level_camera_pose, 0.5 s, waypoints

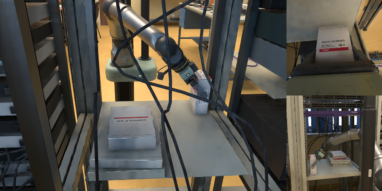R 228 380 852, 64 77 3, -6 0 100, 110. Base. Camera 468, 0 43 90, 100 -1 0
R557595463564577503494500600110 B500500500

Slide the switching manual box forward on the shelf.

R535569456534586462511537592110
